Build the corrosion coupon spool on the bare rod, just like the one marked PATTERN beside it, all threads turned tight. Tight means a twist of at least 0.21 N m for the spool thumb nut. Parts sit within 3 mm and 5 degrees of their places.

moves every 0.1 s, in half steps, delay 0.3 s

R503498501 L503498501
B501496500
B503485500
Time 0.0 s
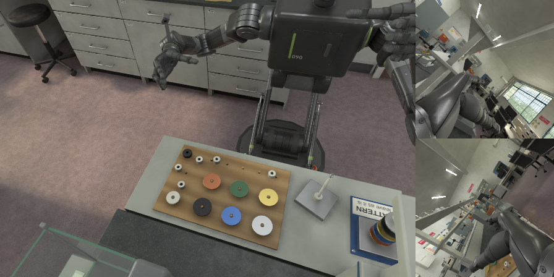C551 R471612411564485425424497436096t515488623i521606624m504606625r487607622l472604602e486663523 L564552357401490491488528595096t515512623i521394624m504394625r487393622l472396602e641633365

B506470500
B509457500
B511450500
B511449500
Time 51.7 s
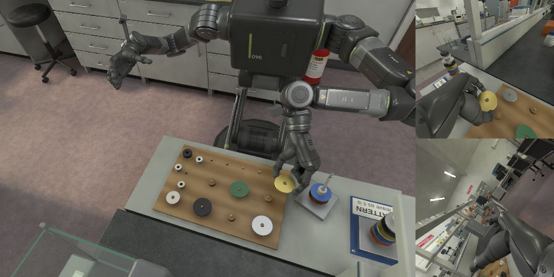C551 R435612414564485425424498436096t515488623i521606624m504606625r487607622l472604602e451662526 L543644334461586467439502579032t515486624i515422625m506455564r490458558l478459552e624611368

L579488498500490500500
L571512499500492500500
L551514499500494500500
L528510500
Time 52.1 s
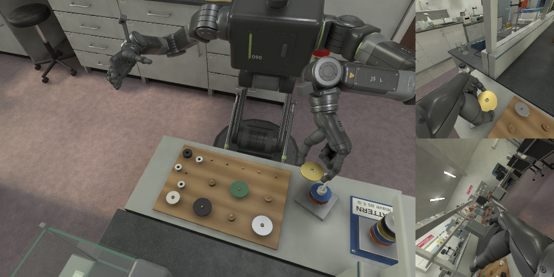C551 R435612414564485425424498436096t515488623i521606624m504606625r487607622l472604602e451663526 L556630334463586464433502574032t515486624i515422625m506455564r490458558l478459552e634604372

hold
L503500501
hold
hold
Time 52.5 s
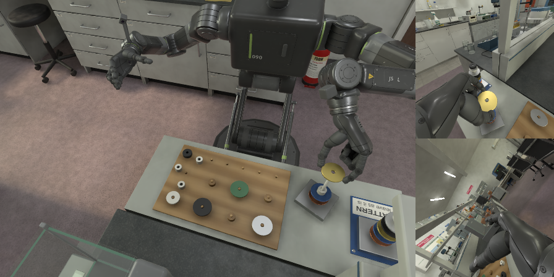C551 R436612414564485425424497436096t515488623i521606624m504606625r487607622l472604602e451663526 L567632333465586463430502571032t515486624i515422625m506455564r490458558l478459552e643606376

hold
L500500500
L500502500
L502504499
L502502499t501492500r500499499
L502502499
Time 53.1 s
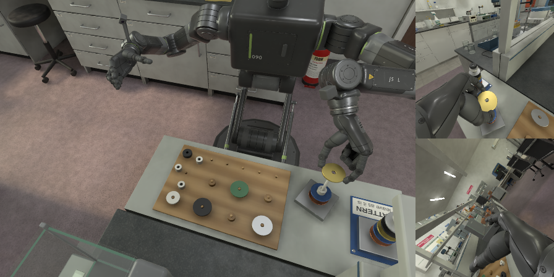C551 R435612414564485425424498436096t515488623i521606624m504606625r487607622l472604602e451663526 L567633333465586463430502571032t515486624i515422625m506455564r490458558l478459552e643607376

hold
hold
L501500502
hold
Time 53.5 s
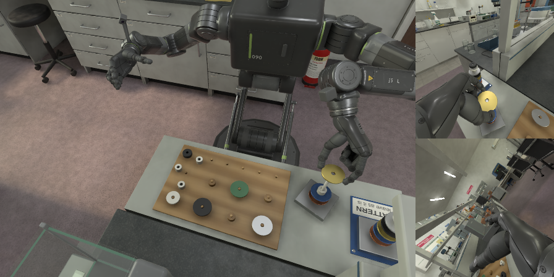C551 R435612414564485425424498436096t515488623i521606624m504606625r487607622l472604602e451663526 L567633333465586463430502571032t515486625i515423625m506455564r490458557l478459552e643607376

L500502500
L502502499
L502502499
L503504501
hold
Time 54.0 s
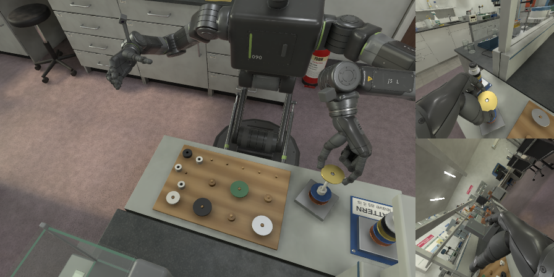C551 R435612414564485425424498436096t515488623i521606624m504606625r487607622l472604602e451663526 L567634333465586463430502571032t515486625i515422625m506455564r490458557l478459552e643607376

hold
hold
L500516500
L500536500
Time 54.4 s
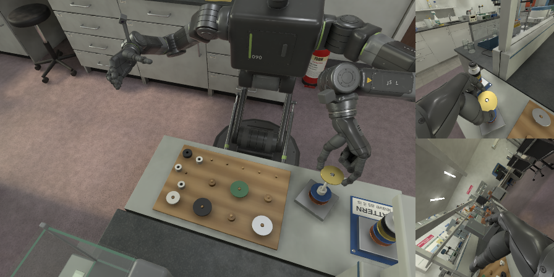C551 R435612414564485425424498436096t515488623i521606624m504606625r487607622l472604602e451663526 L567635333465586463430502571032t515486625i515423625m506455564r490458557l478459552e643608376

L502560499e505522502
L503574501e508528503
L503568501e505528502
L500550500t501494499i500505499
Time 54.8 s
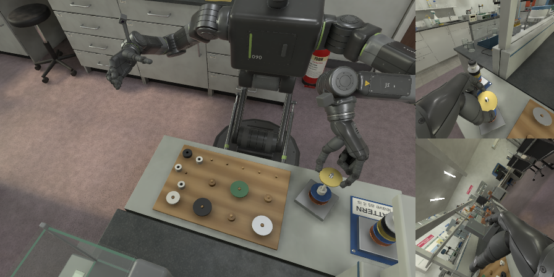C551 R435612414564485425424498436096t515488623i521606624m504606625r487607622l472604602e451663526 L567639333465586463430502571032t515486625i515423625m506455564r490458557l478459552e643610376

L500526500t500498500i500502500
L500510500t500501500i500499500
Lt500501500i500499500
Lt500502500i500498500
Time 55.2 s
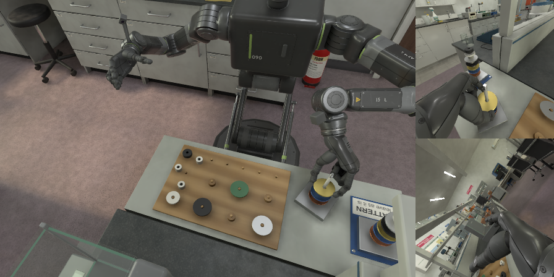C551 R435612414564485425424498436096t515488623i521606624m504606625r487607622l472604602e451663526 L567652333465586463430502571032t515486625i515423625m506455564r490458557l478459552e644615377

Lt500502500i500498500
Lt500505500i500495500m500500502r500501501l500500501
Lt500503500m500501505r500502503l500500503
Lm500500506r500503504l500500503
L503490501t500493500i500507500m500501508r500501508l501502506
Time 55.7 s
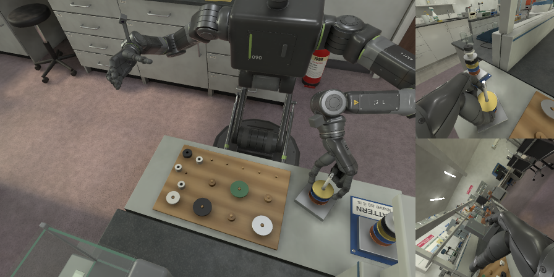C551 R435612414564485425424498436096t515488623i521606624m504606625r487607622l472604602e451663526 L567653333465586463430502571036t515488625i515420625m506455564r490458557l478459552e644616377

L503476501t500488500i500512500
L503450501t500488500i500512500
L500422500i500505500
L498404501t500498500i500503500e492454497
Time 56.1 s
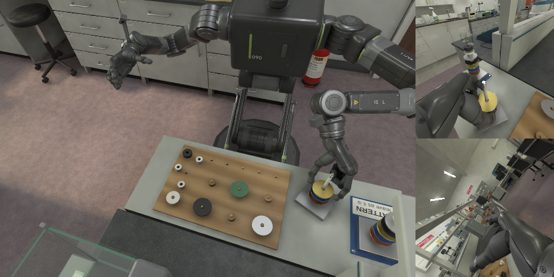C551 R435612414564485425424498436096t515488623i521606624m504606625r487607622l472604602e451663526 L567653333465586463430502571038t515490625i515418625m506456571r490461562l478460556e644615377

L494400502i500503500e485448495
L475424512498506501500t501495499i501508499m500500498r500500498l500500498e477464490
L442470528499516503500t501498500i500501500m500500501r499500500l500500501e460486482
L418512537501522502500i500498500m500500501l500500501e449500475
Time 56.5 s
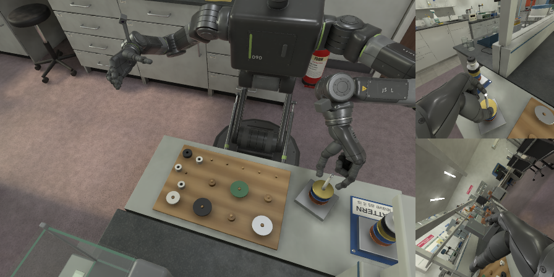C551 R435612414564485425424498436096t515488623i521606624m504606625r487607622l472604602e451663526 L567639333465586463430502571021t514479625i515428625m506457574r490460566l479461559e643609376

L408532539501524502500r500500501l500500501e444508473
L409536541499524503500t500501500e438514475
L410536543499524503500e435518477
L410536543499524503500e433516479
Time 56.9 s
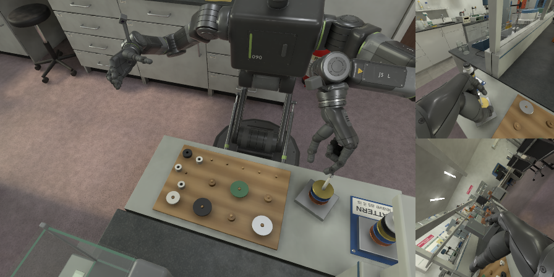C551 R435612414564485425424497436096t515488623i521606624m504606625r487607622l472604602e451663526 L557631338461586466436501577018t515476624i515431625m506457574r490460566l479461560e636605373

L411538540499524503500
L411536540499524503500
L411536540499524503500
L411536540499524503500e428518492
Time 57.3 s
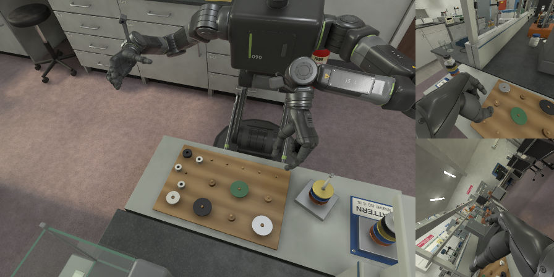C551 R435612414564485425424498436096t515488623i521606624m504606625r487607622l472604602e451663526 L537639347455585473451501587019t515477625i515429625m506457575r490460566l478461560e623608368

L411536540499522503500e427514495
L411536540499522503500e426518499
L410536543501524502500e428522503
L416534538501524502500e434520507
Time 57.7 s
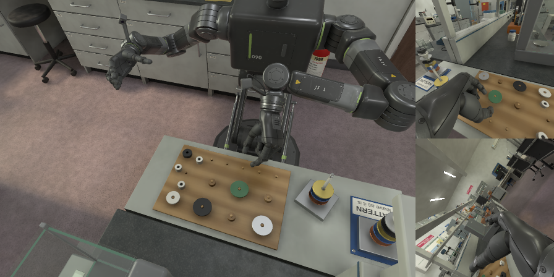C551 R435612414564485425424498436096t515488623i521606624m504606625r487607622l472604602e451663526 L517647356450584481466501594019t515477624i515429625m506457575r490460566l478461560e608613365

L424530535499520503500e441520509
L442522528499516503500e454516508
L464514519498510501500
L482506509500506500500
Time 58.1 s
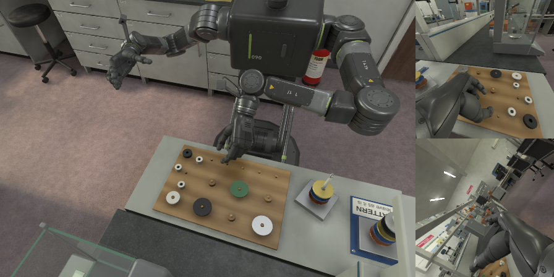C551 R435612414564485425424498436096t515488623i521606624m504606625r487607622l472604602e451663526 L498654365447584489482501598019t515477624i515429625m506457575r490460566l478461560e593616366

L493500505501502502500
hold
hold
hold
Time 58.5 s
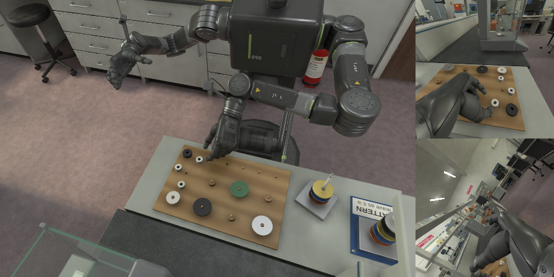C551 R435612414564485425424498436096t515488623i521606624m504606625r487607622l472604602e451663526 L489658369445584493490502600019t515477624i515429625m506457575r490460566l478461560e586619367

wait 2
L493506499
L481514497
L477524496
L478528498t500496500i500502500
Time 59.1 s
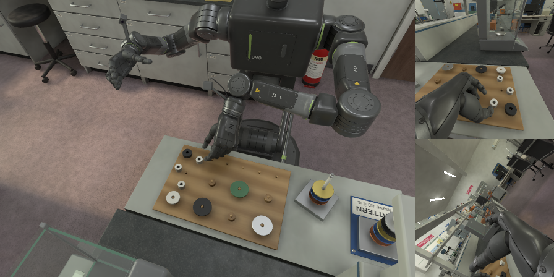C551 R435612414564485425424498436096t515488623i521606624m504606625r487607622l472604602e451663526 L489658369445583493490502600019t515477624i515429625m506457575r490460566l478461560e586619367

L487530499t500494500i500508500
L496524500i500510500e491508504
L502512499t500495500i500505500e496500501
L502502499t500496500i500504500e496498501
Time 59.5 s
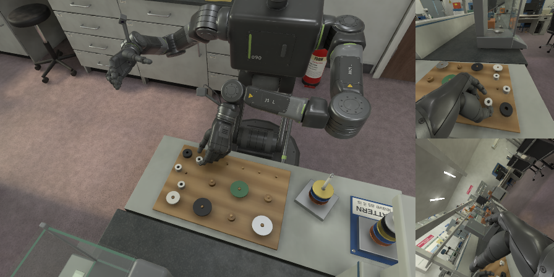C551 R435612414564485425424498436096t515488623i521606624m504606625r487607622l472604602e451663526 L484664368445583493490501600017t515475625i515430625m506457575r490460566l478461560e582622368

Lt500500499i500501500e498500501
Lt500497498i501506498m500500499r500500499l500500499
Lt500492498i501510497m500500497r500500497l501500497
Lt501489497i502511496
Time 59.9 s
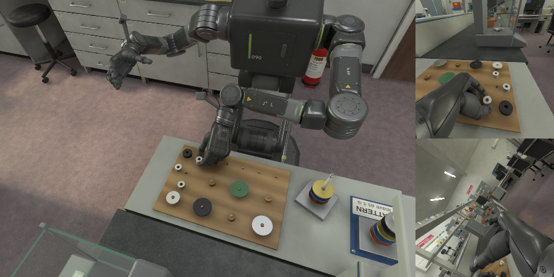C551 R435612414564485425424498436096t515488623i521606624m504606625r487607622l472604602e451662526 L483666368445583493490502599009t515471625i515437626m506457575r490460566l478461560e581623369

L503498501m500500497r500500497l501499497
Lt501489497m500500497r500500497l501500497
Li501510497m500500497r500500497l500500498
L502490499m500500497r500500497l500500498
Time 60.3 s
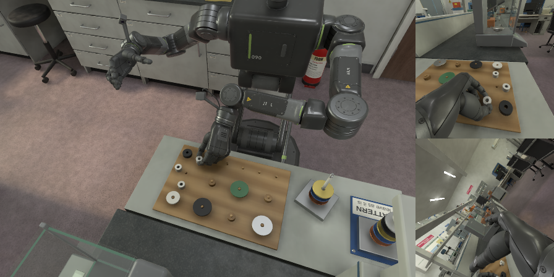C551 R435612414564485425424498436096t515488623i521606624m504606625r487607622l472604602e451663526 L483666368445583493490501600007t515471624i516440625m506456572r490460563l479461557e581623369

L502476499m500500497r500500497l500500498
L516458496500496500500
L540444486500490500500m500500497r500499498l500499498
L566442476500486500500e545466488
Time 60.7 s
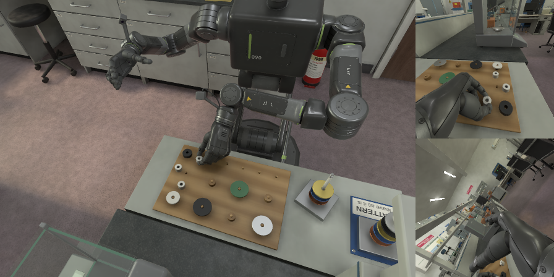C551 R435612414564485425424498436096t515488623i521606624m504606625r487607622l472604602e451663526 L483665368445583493490501600007t515470624i516440625m507456568r490460560l479460554e581623369

L582448469500482500500m500500497e559468487
L590454466500480500500m500499498r499499499l500499499e565474489
L593458464499480498500e568478492
L593458463499478498500e569478496
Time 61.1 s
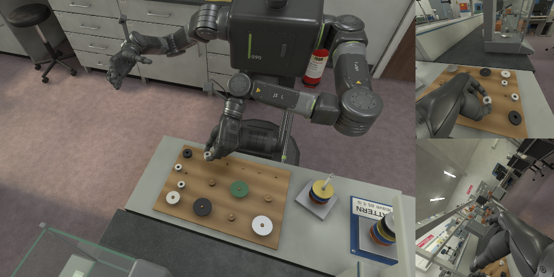C551 R435612414564485425424498435096t515488623i521606624m504606625r487607622l472604602e451662526 L493655364445583489483502598007t515470624i516440625m507456565r490459558l479460552e586618367

L591458463500478500500r500499499e571478499
L592458465500478500500e570478502
L592458465500478500500e567480505
L592456465500478500500e568480509
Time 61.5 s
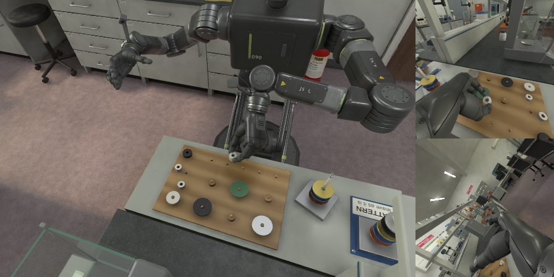C551 R435612414564485425424498436096t515488623i521606624m504606625r487607622l472604602e451663526 L511646356448583481468502595008t515470624i516440625m507455563r490459557l478459551e601613365

L591458463500480500500e566482514
L593458463500478500500e570480517
L592458465502478499500e566480519
L592460465499478498500e565482521
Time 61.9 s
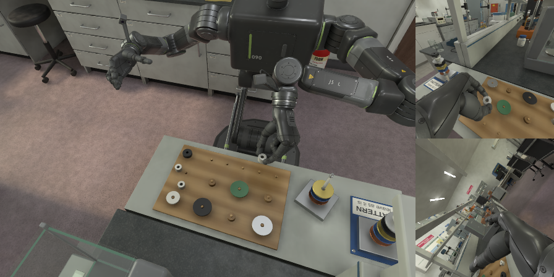C551 R435612414564485425424498436096t515488623i521606624m504606625r487607622l472604602e451663526 L530638349451583473454502589008t515470624i516440625m507455563r490458556l478459551e616609366

L593462463499478498500e566486525
L591474463500480500500
L585494466500480500500
L569510472500482500500
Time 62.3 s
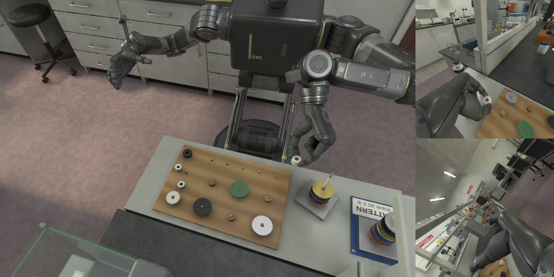C551 R435612414564485425424498436096t515488623i521606624m504606625r487607622l472604602e451663526 L549630341456583466441502580008t515470624i516440625m507455563r490458556l478459551e630605370

L546512481500488500500
L526508490500494500500
L511504496
hold
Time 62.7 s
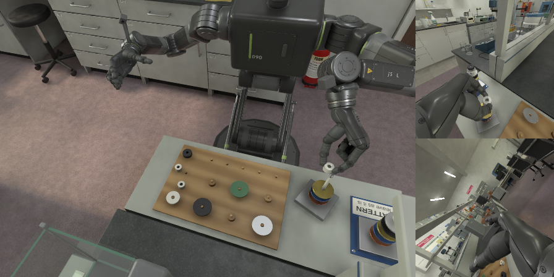C551 R436612414564485425424498436096t515488623i521606624m504606625r487607622l472604602e451663526 L565629334461583461431502572008t515470624i516440625m507455563r490458556l478459551e642606376

hold
hold
hold
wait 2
L501500502
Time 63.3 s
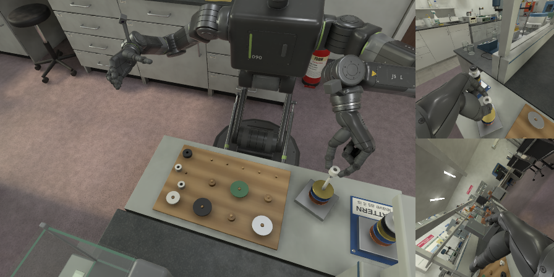C551 R435612414564485425424498436096t515488623i521606624m504606625r487607622l472604602e451663526 L567630333462583460430502571008t515470624i516440625m507455563r490458556l478459551e644607377

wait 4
L502498499t502490498m500500499r500499499
L503500497
hold
L502502499
L501506502
L501510502
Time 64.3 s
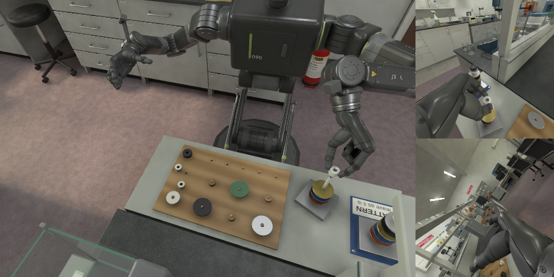C551 R435612414564485425424498436096t515488623i521606624m504606625r487607622l472604602e451663526 L568630333462583460430502571008t516470624i516440625m507455562r490457556l478459551e644607377

L500510500
L502506499
hold
hold
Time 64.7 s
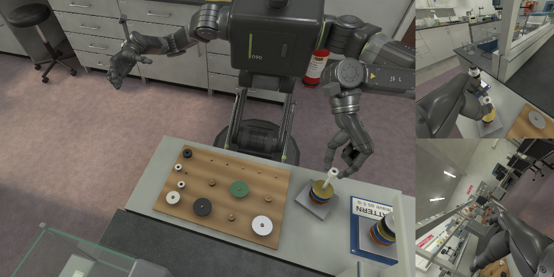C551 R435612414564485425424498436096t515488623i521606624m504606625r487607622l472604602e451663526 L568632333462583460430502571008t516470624i516440625m507455562r490457556l478459551e645608377

hold
L501514502
L501534502e505508502
L502558499
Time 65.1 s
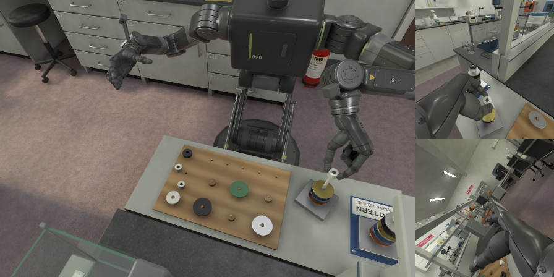C551 R435612414564485425424498436096t515488623i521606624m504606625r487607622l472604602e451663526 L568632333462583460430502571008t516470624i516440625m507455562r490457556l478459551e645608377

L502570499
L502564499
L502546499t501492498i501508498
L502524499t500497499i500503499
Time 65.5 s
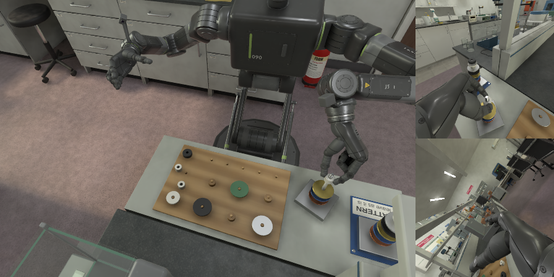C551 R435612414564485425424498436096t515488623i521606624m504606625r487607622l472604602e451663526 L568641333462583460430502571008t516470624i516440625m507455562r490457556l478459551e645610377

L500512500t500501500i500499500
L500502500t500501500i500499500
Lt500502500i500498500
Lt500502500i500498500
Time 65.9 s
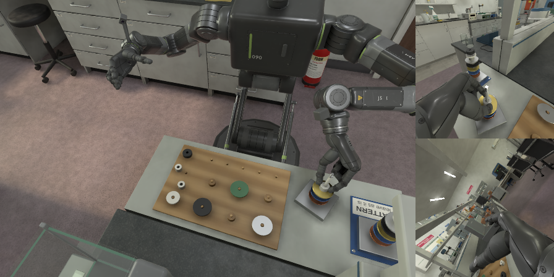C551 R435612414564485425424498436096t515488623i521606624m504606625r487607622l472604602e451663526 L568650333462583460430502571009t516471624i515439625m507455562r490457556l478459551e646616378

Lt501504500i500496500
Lt500502500i500495500m500500502r500501502l500501502
Lm500501506r500502506l501502505
L503490501t499503500i499495500m500499507r500501504l500501504
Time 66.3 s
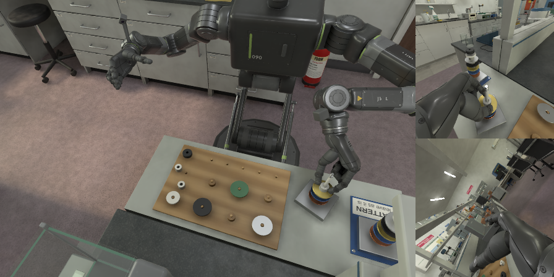C551 R435612414564485425424498436096t515488623i521606624m504606625r487607622l472604602e451663526 L568650333462583460430502571012t516473624i515437625m507455562r490457556l478459551e646616378

L503476501t499509500i499490500m500500506r500502504
L502452499t500514500i500486500m500501506r500501505l500500502e497474499
L500426500t500514500i500486500e497462497
L489412500500502500500e484458492
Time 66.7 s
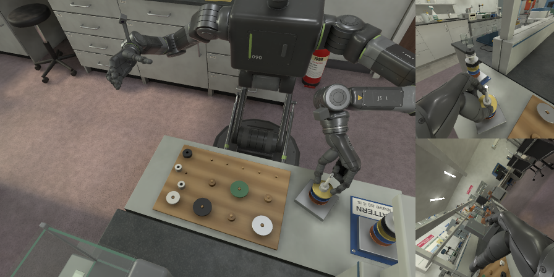C551 R435612414564485425424498436096t515488623i521606624m504606625r487607622l472604602e451663526 L568649333462583460430502571019t515477624i515430625m507455568r490459560l478460555e646616378

L471416499500504500500m499500501r500500502l500500502e470462484
L445444496500510500500e452472476
L421486495498514501500e443490471
L405520495498518501500l501500501
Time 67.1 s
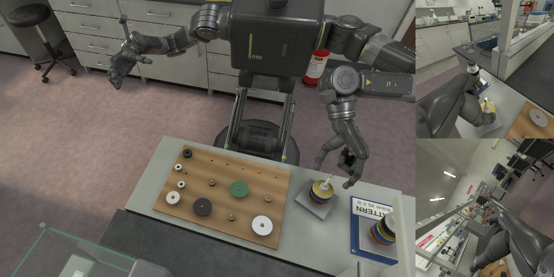C551 R435612414564485425424498436096t515488623i521606624m504606625r487607622l472604602e451663526 L566634333461583460430502572041t515491624i515415625m507457573r490460565l478460557e645609377

L401536495499518503500
L403542496501518502500
L408542496499516503500e432518480
L408542496498516501500e433516484
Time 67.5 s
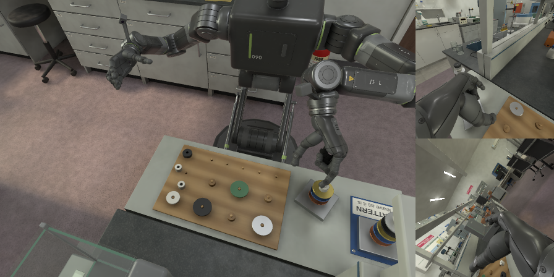C551 R435612414564485425424498436096t515488623i521606624m504606625r487607622l472604602e451663526 L549632332457583464438502579042t515492624i515414625m506457574r490460566l479460559e633606371

L406542497498518501500e432518486
L408542496499518503500e433524490
L407542494499518503500e432524493
L407540494499518503500e432524497
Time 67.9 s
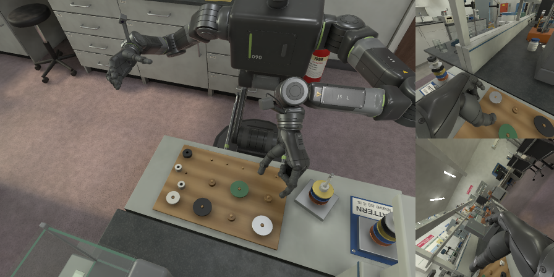C551 R435612414564485425424498436096t515488623i521606624m504606625r487607622l472604602e451662526 L529641332453583470448502585042t515492624i515414625m506457574r490460566l479460559e618610367

L406542497499518503500e429524501
L412538497499516503500e434522503
L421536497499514503500e439520505
L440526496498512501500
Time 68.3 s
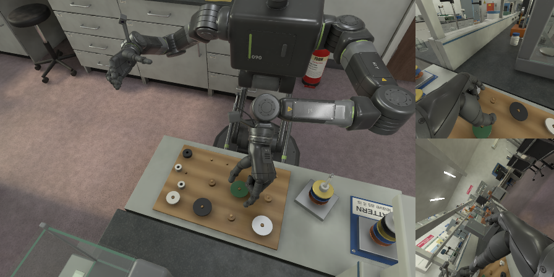C551 R435612414564485425424498436096t515488623i521606624m504606625r487607622l472604602e451663526 L508650331448582476459502591042t515492624i515414625m506457574r490460566l479460559e604615365

L464514497498508501500
L483506500
L496500501501502502500
L501498502
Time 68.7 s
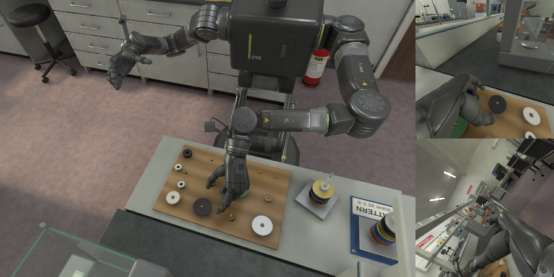C551 R435612414564485425424498436096t515488623i521606624m504606625r487607622l472604602e451663526 L493657330446582480469502595042t515492624i515414625m506457574r490460566l479460559e591619366

hold
hold
hold
hold
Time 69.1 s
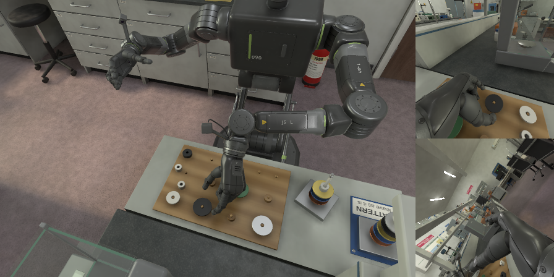C551 R435612414564485425424498436096t515488623i521606624m504606625r487607622l472604602e451663526 L491658330445581481470502595042t515492624i515414625m506457574r490460566l479460559e589620367

L503496501
hold
L504496500
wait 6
L490504497
L481512495
L476522494
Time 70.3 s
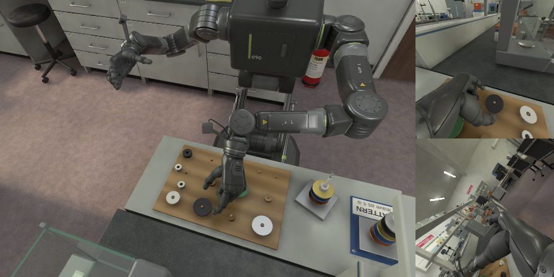C551 R435612414564485425424498436096t515488623i521606624m504606625r487607622l472604602e451663526 L492658330445581481470502595042t515492624i515414625m506457574r490460566l479460559e590620366

L478528494t500497500i500503500
L485530495t500492500i500509500
L495524498t500499500i500504500
L502512499t500495500i501505500m500500499r500499499
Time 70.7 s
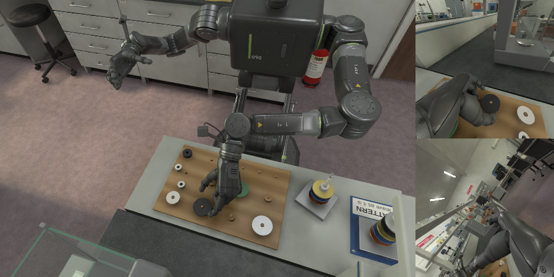C551 R435612414564485425424498436096t515488623i521606624m504606625r487607622l472604602e451663526 L488661329445582481470502595042t515492624i515414625m506457574r490460566l479460559e586622367

Lt500493500i501506500m501500497r500500497l500500497
hold
Lt500492499i500507499m500500497r500500497
Li500508499m500500497r500500497l500500498
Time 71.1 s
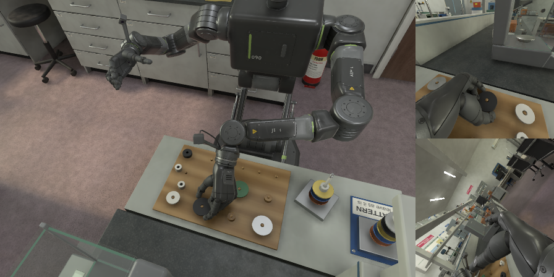C551 R435612414564485425424498436096t515488623i521606624m504606625r487607622l472604602e451663526 L486666328445581481470502595035t515488624i515420625m506457574r490460566l479460559e584625368

Lm500500497r500500497l501499498
Lm500500497r500500497l501499498
Lm500500497r500499497l500499498
hold
L501490502
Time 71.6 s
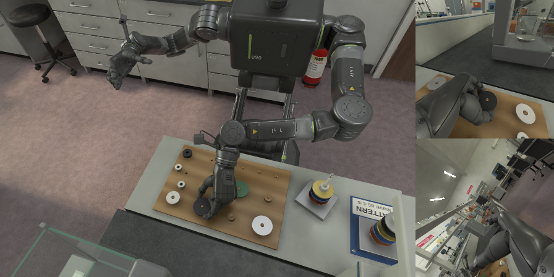C551 R435612414564485425424498436096t515488623i521606624m504606625r487607622l472604602e451663526 L486666328445581481470502595031t515486624i515422625m506457568r490460560l479460554e584625368

L501476502m500499498r499499499l500500499e497482499
L516456502498498501500e511472496
L545442504498492501500e533468491
L574440507500488500500e553470487
L592446508502486499500e568474488
